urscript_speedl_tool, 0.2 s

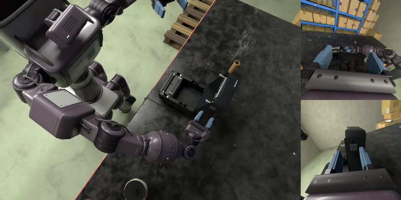R 253 894 278, 56 -12 82, 83 13 -54, 45. L 90 597 621, 50 7 -86, -85 -12 -51, 94. Camera 1140, 0 93 38, 100 0 0

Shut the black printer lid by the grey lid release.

speedl(in_tool([0.015, 0.028, 0.083, 0.09, 0.15, 0.32]), a=5) # right
rq_move(132) # right
speedl(in_tool([0.000, 0.000, 0.000, 0.00, 0.00, 0.00]), a=5) # left
rq_move(0) # left
